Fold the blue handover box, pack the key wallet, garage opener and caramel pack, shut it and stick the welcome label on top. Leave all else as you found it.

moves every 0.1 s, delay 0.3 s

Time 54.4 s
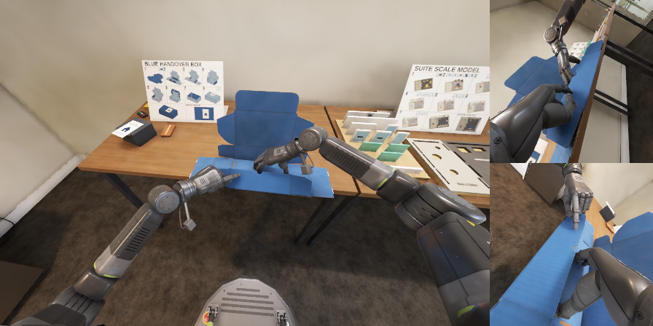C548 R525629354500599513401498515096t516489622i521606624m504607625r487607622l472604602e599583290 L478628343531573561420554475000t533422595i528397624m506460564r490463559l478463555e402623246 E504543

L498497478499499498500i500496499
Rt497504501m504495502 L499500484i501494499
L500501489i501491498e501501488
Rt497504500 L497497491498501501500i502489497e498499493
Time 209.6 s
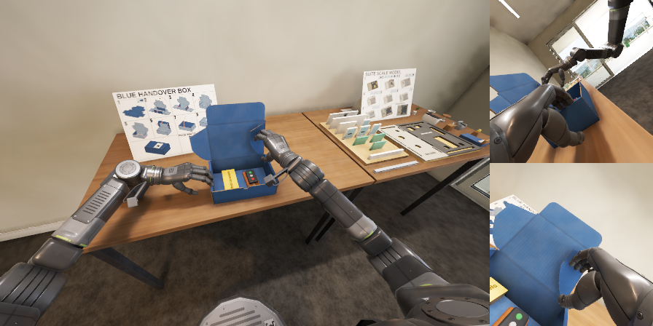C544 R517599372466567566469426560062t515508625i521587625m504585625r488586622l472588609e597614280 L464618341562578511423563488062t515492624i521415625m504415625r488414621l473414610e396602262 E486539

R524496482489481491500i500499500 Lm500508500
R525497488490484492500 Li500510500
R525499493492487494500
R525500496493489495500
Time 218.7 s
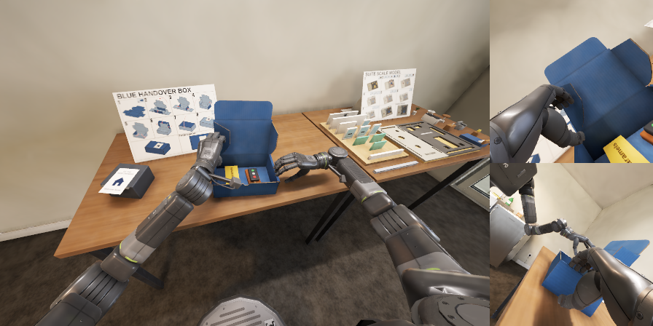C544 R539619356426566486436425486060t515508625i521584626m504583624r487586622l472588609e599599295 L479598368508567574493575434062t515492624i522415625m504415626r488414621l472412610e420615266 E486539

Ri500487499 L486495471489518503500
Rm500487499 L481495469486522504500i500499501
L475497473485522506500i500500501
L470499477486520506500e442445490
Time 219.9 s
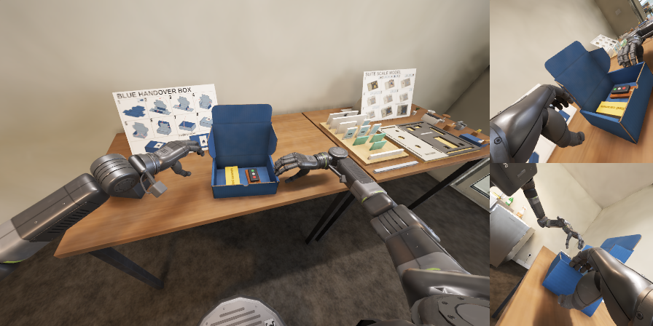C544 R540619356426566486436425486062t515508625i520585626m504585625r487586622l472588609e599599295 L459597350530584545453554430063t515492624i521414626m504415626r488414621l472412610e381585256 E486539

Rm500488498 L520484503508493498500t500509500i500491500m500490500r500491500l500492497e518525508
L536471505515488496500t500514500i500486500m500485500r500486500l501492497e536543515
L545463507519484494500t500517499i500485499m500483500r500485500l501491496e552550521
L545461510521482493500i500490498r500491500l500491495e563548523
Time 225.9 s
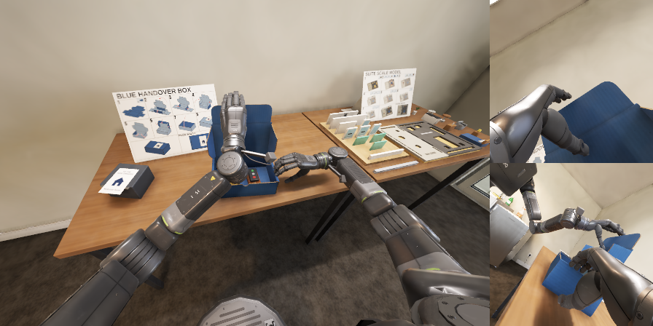C544 R539619356426566486436425486062t515508625i521585626m504585625r487586622l472588609e599599295 L496571380498525597500597475096t515512623i520398625m504393625r488393622l472396602e438606280 E486539

L500516503510500501500e498495505
Ri500486499 L500515499504500500500i501503501e496497502
L500516495497500500500i501506502m500503501r500503501e494501498
L500516492492500500500i501508503e493506494
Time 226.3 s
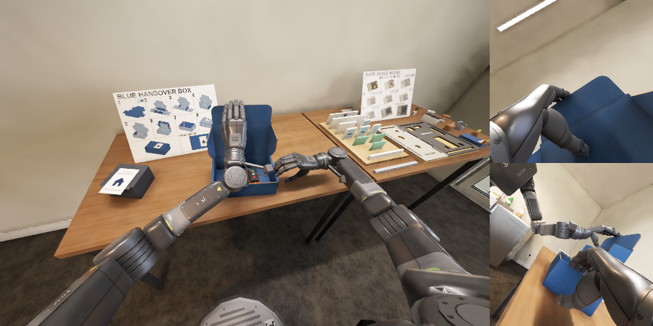C544 R539619356426566486436425486062t515508625i521585625m504585625r487586622l472588609e599599295 L497575381498508600500600492096t514511623i521390622m504391625r487391621l472396602e436603282 E486539

L499517491490500500500i501510504m500507502r500507502
L499519491488500500500i500513505m500509502r500509502
Ri500487499 L500520492487500500500i500515506m500511502r500511503
L499520491485499500500i500518506m500513502r500513504
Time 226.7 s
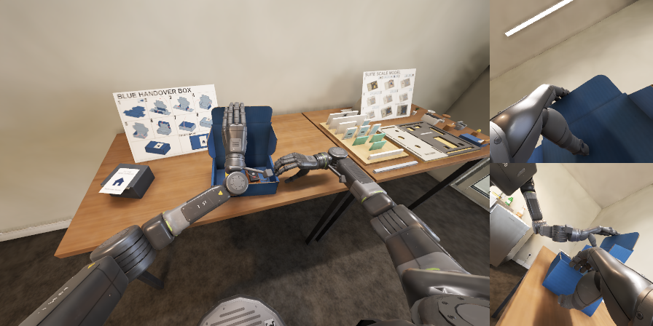C544 R539620356426566486435425486062t515508625i521585625m504585625r487586622l472588609e599599296 L497576378499512599501599488096t515512623i521386620m504387624r487386620l472396602e434604282 E486539

L499516488484499500500i500518506m500512502r500512503
L500507483483500500500m500507501r500507502
Rm500487499 L500506481482500500500m500503501
L500507481481500500500m500501500r500498500
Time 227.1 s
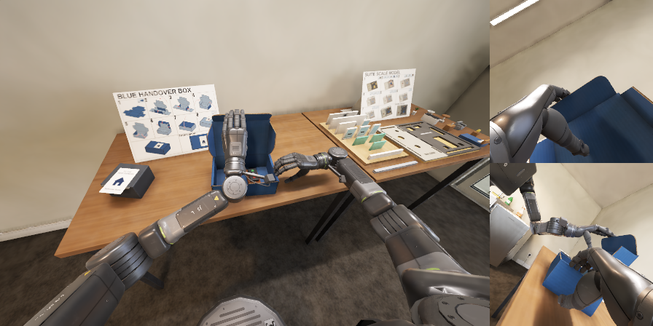C544 R539619356426566486436425486062t515508625i521585625m504586625r487586622l472588609e599599295 L497581372498528596501596472096t515512623i521396625m504397626r487397622l472396602e432608278 E486539

L500511481480500500500i500505501m499499500r500494499e500501499
L501514481479500500500i500503501m500496499e501500500
L500517485478500500500i500502500m500496499r500496499e504499502
L500519495479500500500i499502500m500496499e506498503
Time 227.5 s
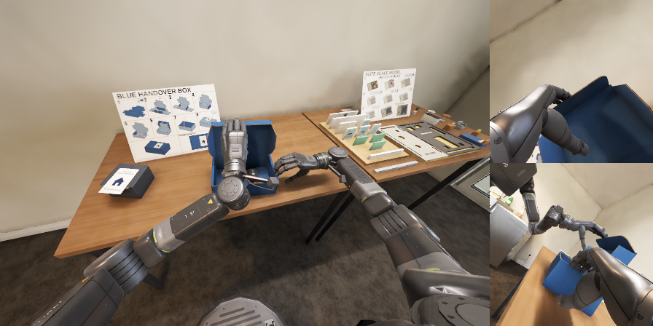C544 R539619356426566486436425486062t515508625i521585625m504586625r487586622l472588609e599599295 L498584365499547588501588453096t515512623i521400626m504399626r487399623l472396602e432609276 E486539

L499521506482500500500i499502501e507496505
L497519516488500500500i499502501m500498500
L496517521493500500500i500502501
L496515524i500501500m500504501
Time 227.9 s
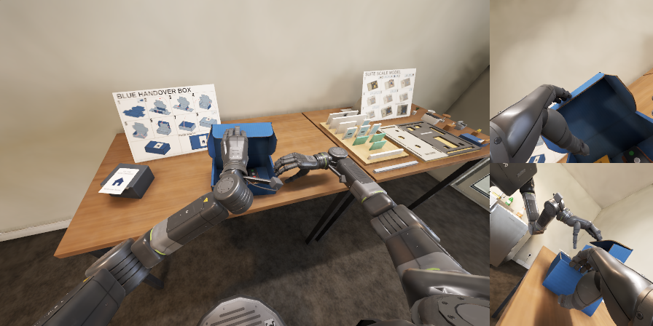C544 R539619356426566486436425486062t515508625i521585625m504586625r487586622l472588609e599599295 L498590359499568573501573432096t515512623i521397625m504394625r487393622l472396602e433608277 E486539

L497513524i500499499m500507502
L498509517i500497499m500508502
Li500494498m500509502
Lm500508502
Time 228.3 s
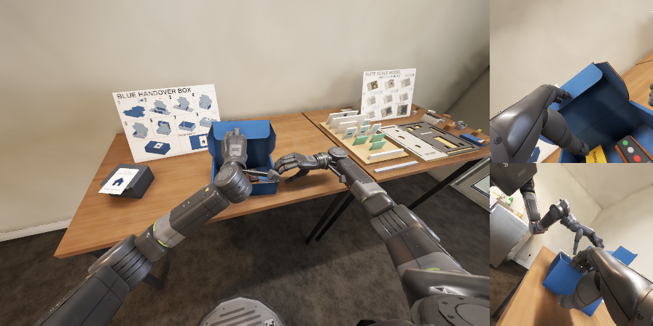C544 R539619356426566486436425486062t515508625i521585625m504586625r487586622l472588609e599599295 L497596367499573568501568427096t515512623i521400626m504388624r487393622l472396602e434607279 E486539

Rm501487498 Lm500507502
Ri500487500
hold
hold
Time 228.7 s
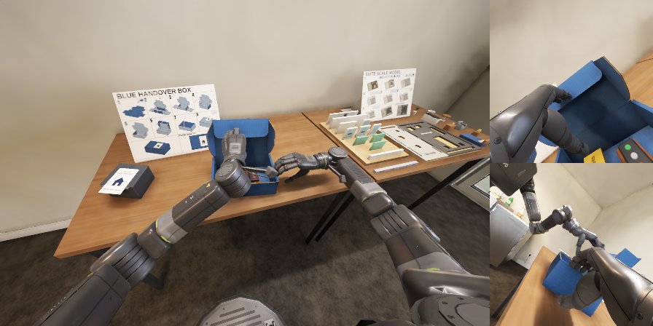C544 R539619356426566486436425486062t515508625i521585625m504586625r487586622l472588609e599599295 L497597370499573568501568427096t515512623i521398625m504394625r487393622l472396602e435607279 E486539

hold
Lm500502501
hold
Lm500501500
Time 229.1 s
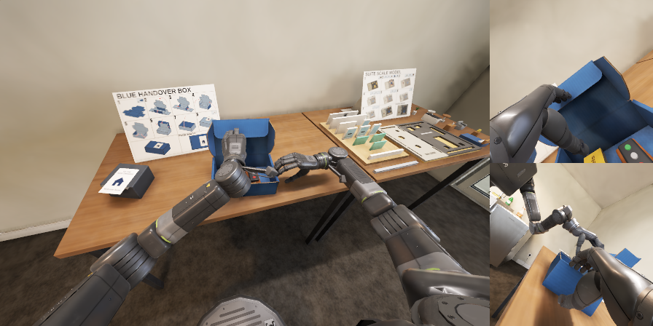C544 R539619356426566486436425486062t515508625i521586625m504586625r487586622l472588609e599599295 L497597370499573568501568427096t515512623i521397625m504396626r487393622l472396602e435607279 E486539

hold
Lm500500499
hold
Rm500486498
Ri500486499
Lm500500501
hold
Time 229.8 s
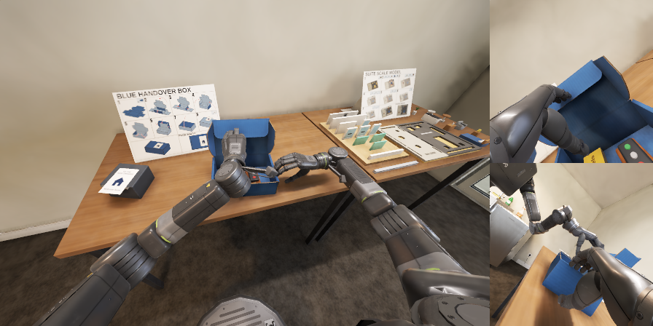C544 R539619356426566486436425486062t515508625i521585625m504585625r487586622l472588609e599599295 L497598369499574568501568426096t515512623i521397625m504395625r487393622l472396602e435607279 E486539

Lm500499500
Lm500499500
hold
hold
Lm500499500
hold
Lm500498500
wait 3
L500493491t500489502i500504501m500504500r500504500l500503502
Ri500487500 L501485482t500484502i500509501m500510500r500510500l500507504
L502479479497500500500t500483501i500510500m500512500r500511500l500509505e499495504
L501477483495500500500t500488500m500512500r500511500l501509504
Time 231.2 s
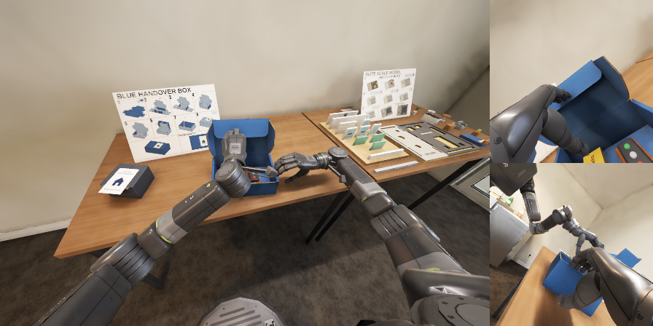C544 R539619356426566486436425486062t515508625i521585625m504586625r487586622l472588609e599599295 L497597368499574567501567426096t515510623i521398625m504395625r487394622l472396602e435607278 E486539

L501473488493500500500t500496500m500512500r500511500l501510504e503482514
L500470493490500500500t500497500i501505499m500505500r500504500e500469522
L499465501488500500500t500499500i500503500m500505500r500504500e497454529
R499509498499501496500 L498462507486500500500i500504500r500503500e497444530
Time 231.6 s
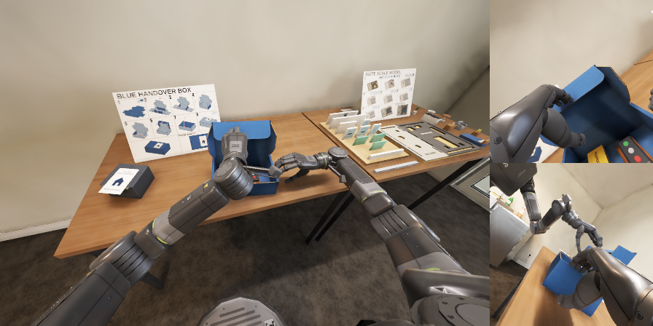C544 R539619356426566486436425486062t515508625i521586626m504586625r487586622l472588609e599599295 L498588361499577564501564423069t515493624i521409626m504409625r487409622l473407608e435604281 E486539

R499500498499505496500 L498460515486500500500t500498500i500499500m500501500e499440526
R500489497499508496500 L496459520489501500500t500492500i500503500m500501500e498441521
R513482498500508497500 L485463523496504499500t500499500i500499500e486460510
R525479502500507498500i500493499m500493499 L472470522504509497500t500495500i500503500m500503500e472484499
